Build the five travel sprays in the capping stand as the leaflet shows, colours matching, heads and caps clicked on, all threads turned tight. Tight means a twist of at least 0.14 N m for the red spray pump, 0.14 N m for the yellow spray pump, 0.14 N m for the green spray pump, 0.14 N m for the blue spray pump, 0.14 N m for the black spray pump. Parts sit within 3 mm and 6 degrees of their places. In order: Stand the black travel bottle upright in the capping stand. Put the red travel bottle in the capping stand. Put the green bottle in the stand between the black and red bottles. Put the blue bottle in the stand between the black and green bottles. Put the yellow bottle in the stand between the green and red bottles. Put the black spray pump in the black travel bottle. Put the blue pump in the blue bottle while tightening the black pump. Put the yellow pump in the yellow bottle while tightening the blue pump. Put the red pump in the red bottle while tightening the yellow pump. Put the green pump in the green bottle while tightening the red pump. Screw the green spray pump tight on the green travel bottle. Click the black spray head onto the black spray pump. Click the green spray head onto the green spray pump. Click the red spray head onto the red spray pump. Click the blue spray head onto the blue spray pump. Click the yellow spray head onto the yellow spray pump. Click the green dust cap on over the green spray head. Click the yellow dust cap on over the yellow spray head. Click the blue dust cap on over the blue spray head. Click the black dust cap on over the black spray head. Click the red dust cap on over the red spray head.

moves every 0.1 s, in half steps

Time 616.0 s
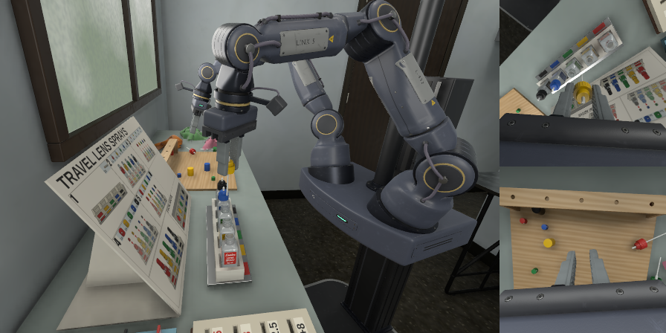C522 R443566497474596494481501598020e531481508 L490552369496600507452505413026e561481400

R464522615501592494500 L504530485487444492500
R466522615501592494500 L505538489492468497500
R468522613499590492500 L503538496
R471528604497584494500 L504524499500498500500
R473534592498576496500
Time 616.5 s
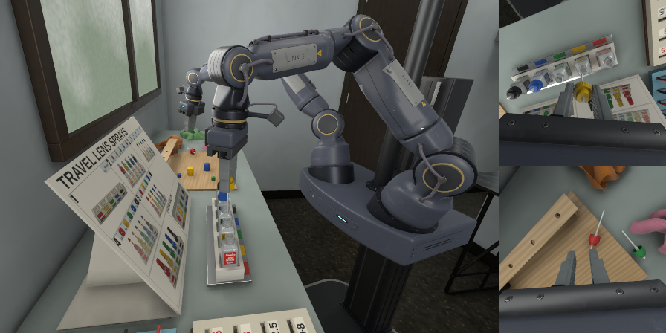C522 R433572527484598511558500582020e518492508 L490561367500600500477500403026e557486405

R483544569498556498500
R489548542498534498500e466554514
R497548521500518500500
R499538508
R502522502
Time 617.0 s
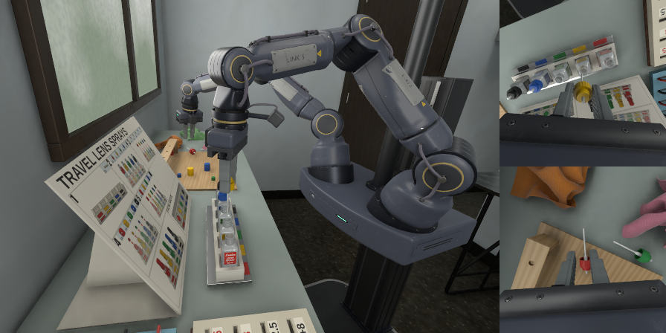C522 R430584538489598514580500560020e510503511 L490561367500600500477500403026e557485405

R502506500500500500500 L502498498
hold
hold
hold
hold
R503496496
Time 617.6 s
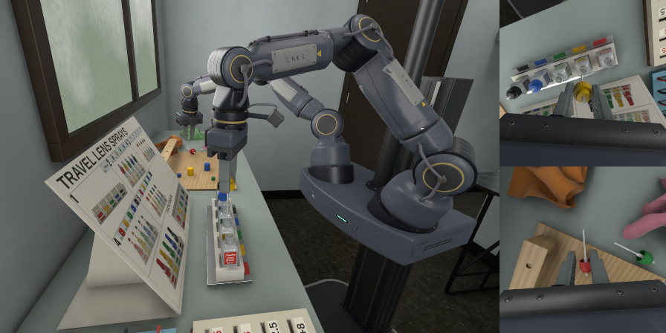C522 R430585538489598514580500560020e509504511 L490560367500600500477500403026e557486405

hold
hold
hold
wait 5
L504522498
R504500499 L503548496
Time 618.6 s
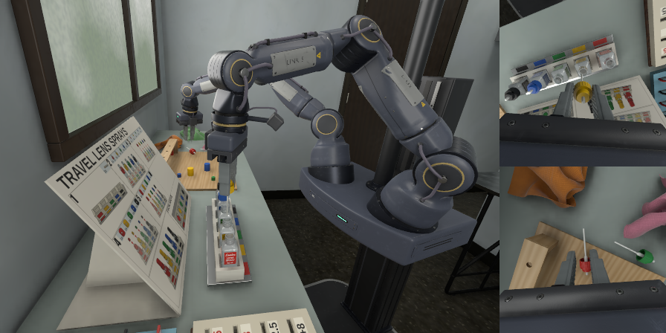C522 R430585537489598514580500560020e509503511 L490564367500600500477500403026e557486405

R504520499 L503568496
R506542501500502502500 L504572498
R506556501 L504560499e479528509
R506556501 L504542499e483524508
R504544499 L502530500e486516504
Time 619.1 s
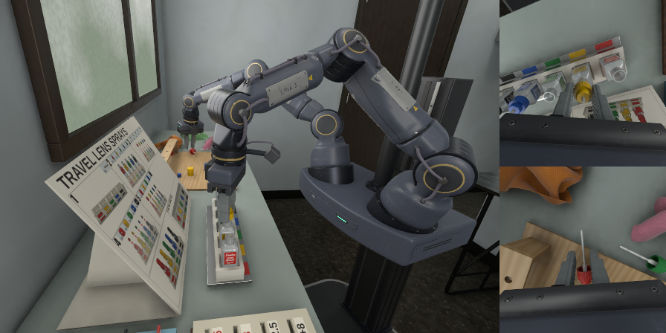C522 R431597538489598514580500560020e508507512 L490579367500600500477500403026e552492407

R504528499 L502524498e488510500
R504514499 L504514498e492508499
L504504499500500500500e496504501
Le498504498
R502496498502500500480
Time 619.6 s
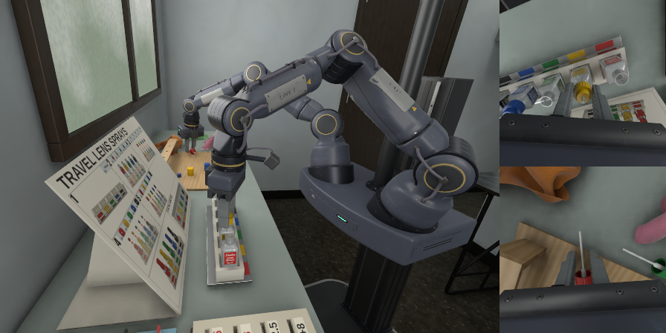C522 R431601538489598514580500560020e507509512 L490581367500600500477499403026e551493407

hold
R502496498500500500500
hold
R502498500
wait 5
R502498500
hold
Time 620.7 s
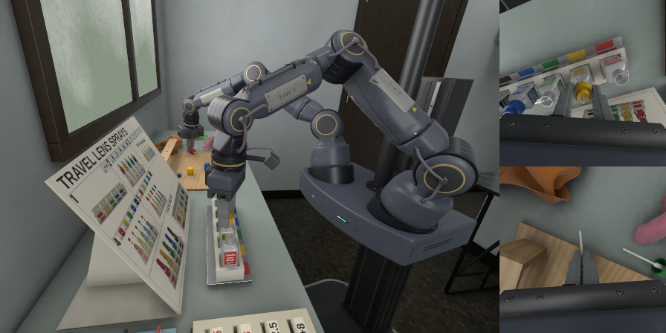C522 R431600538489598515580500560002e507509512 L490581367500600500477500403026e551493407

hold
R502468500 L502502500500536500500
R504438498 L504502499500576500500
R511414478498502498500 L504502499502602500500
R522416453493504495500 L504502499502610498500
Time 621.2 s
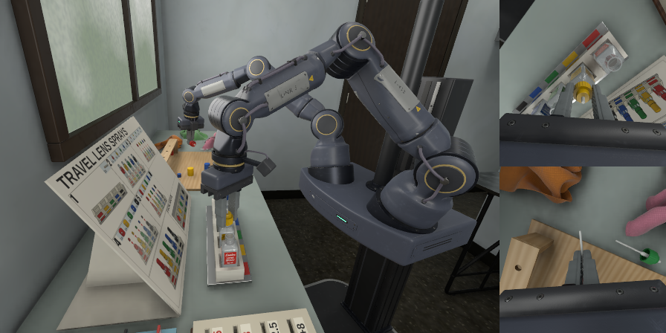C522 R432588535490599514581500559002e509504511 L490581367499600500430499428026e552490403

R536428415489506493500 L504502499500618498500
R548448387487508490500 L504502499500618500500e503482461
R554458372484510488500 L504502499502616500500
R556458366482510488500e531456478 L504502498500618498500
R558460368480510488500 L504502498500618498500
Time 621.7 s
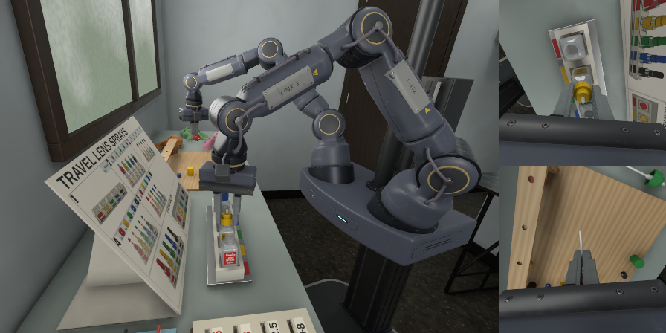C522 R444575505499600501585500552002e518489504 L490581367500600500403500525026e554484392

R558458368480510488500 L504504498500618500500
R556458368480512488500 L504504498500616500500
R556458366483510490500 L504504498498618500500
R556460366483510490500 L504504498498618500500e501496464
R554460370481510490500 L504504498498616500500
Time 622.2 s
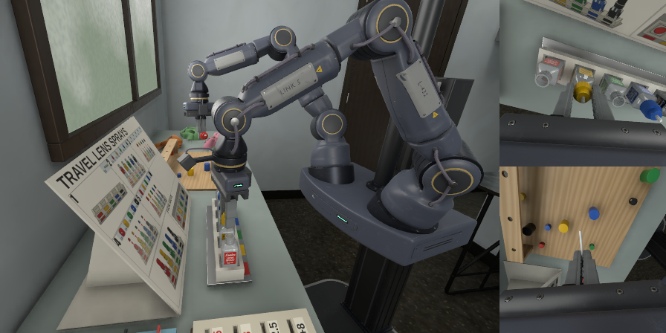C522 R458565472507599485590500544002e525480498 L490581367500600500471500596026e556482381

R549462381481510490500 L504504498498618500500
R543468398485508492500 L502504498500620500500
R533476423489506495500 L501504496500618500500
R522482449492504497500 L502504498500616500500
R513490472 L502504498498620502500e502504466
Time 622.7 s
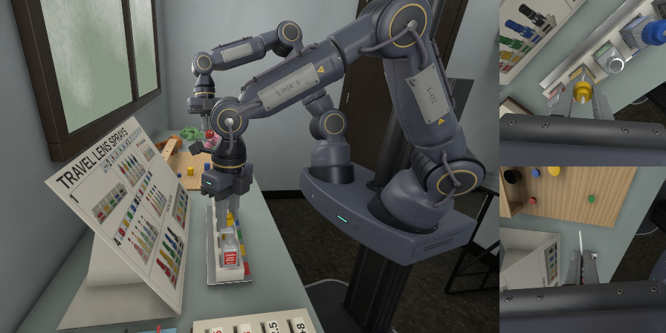C522 R467559451511596474592500539002e529476495 L490582367501600500568499573026e557482370

R507496489 L502504498498620502500
L502504498500618502500
L502504498500618500500
L502504498500618500500
L502504498500614502500
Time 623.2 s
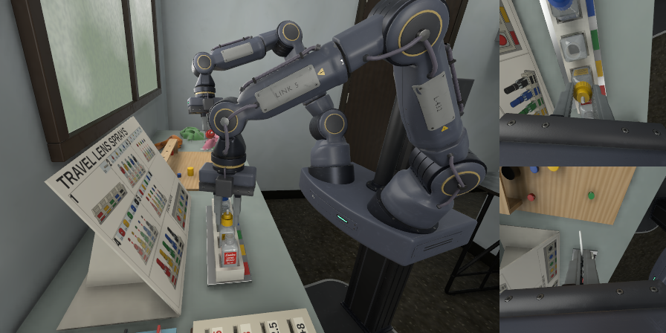C522 R467559451511596474592500539002e529476495 L490582367501600500597499478026e558483361

L502504498500608502500e498510472
L502504498500594502510
L500504498500558500508
L502504498500522500500
hold
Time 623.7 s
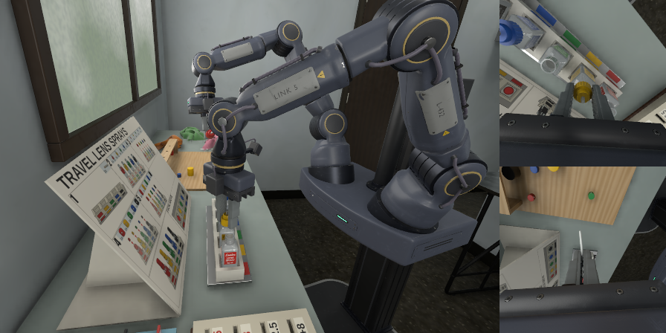C522 R467559451511596474592500539002e529476495 L490582367501600500572499430028e558485356

hold
L502500500
hold
hold
hold
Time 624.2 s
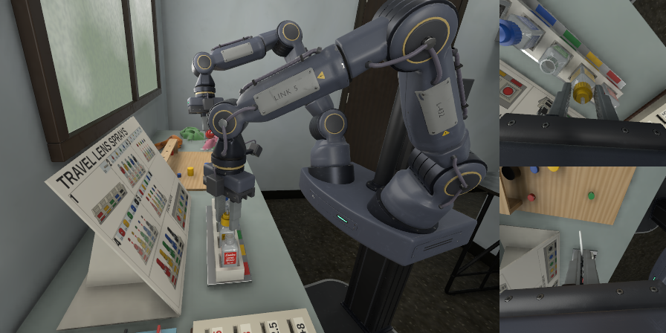C522 R467559451511596474592500539002e529476495 L490582367500600500572500430034e558485356

L502498500500464502500
L502498500500428502500
L502498500500404500500
L502498500500394500500
L502500500500388500500
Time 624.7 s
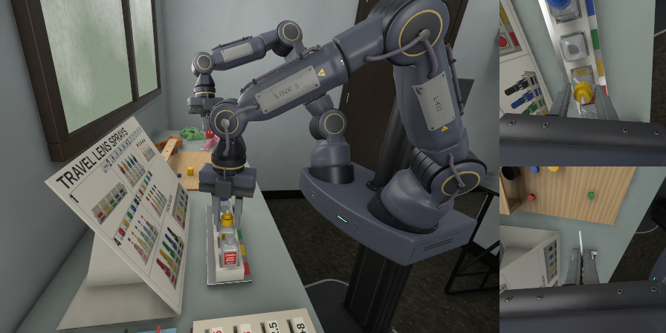C522 R467559451511596474592500539002e529476495 L490582367500600500600500496034e558483360

L504498499500388500500
L502498500500386500500e495494541
L502498500500386500500
L502500500500388500500
L504500499500388500500
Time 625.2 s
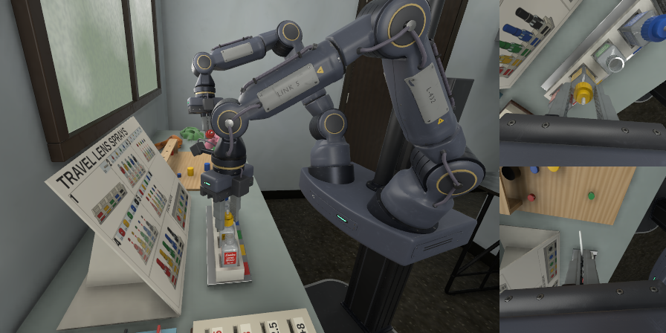C522 R467559451511596474592500539002e529476495 L490582367500600500556500583034e557482370

L502498500500388500500
L502498500500386500500
L502498500500386500500e494504545
L504500499500388500500
L502498500500390500500
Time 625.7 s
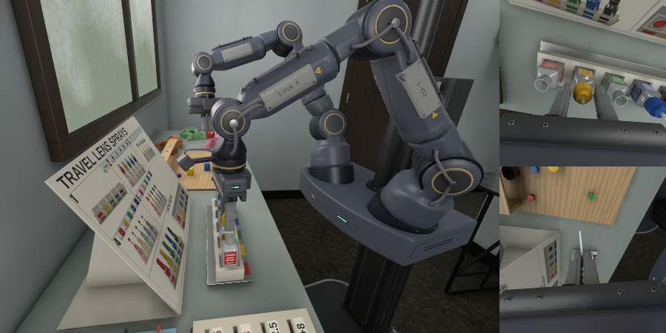C522 R467559451511596474592500539002e529476495 L490582367500600500460500591034e556482380

L502498500500388500500
L502498498500388500500
L504500498500388500500
L504500499500388500500e492514547
L504498499500386500500
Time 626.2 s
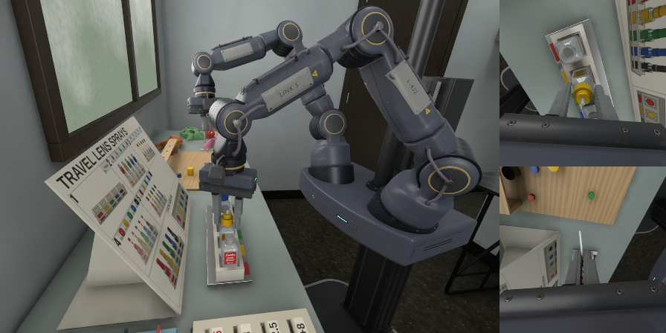C522 R467559451511596474592500539002e529476495 L490582367500600500401500515034e554484391

L502498500498388502500
L502498498498386500500
L502500500500386500500
L502498500500388502500
L504500499500394502500e491524537
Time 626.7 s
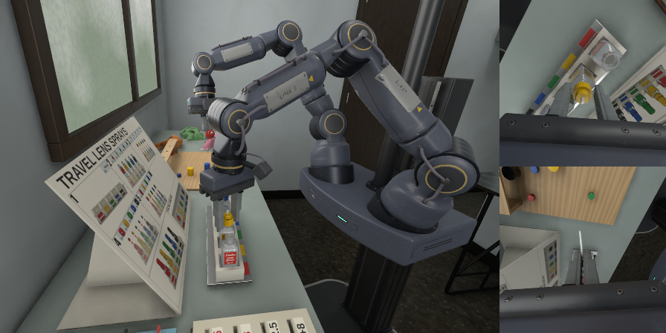C522 R467559451511596474592500539002e529476495 L490582367500600500435500424034e552489401

L502498500500412500482
L502498498500448500500
L502498498500480500500
hold
hold
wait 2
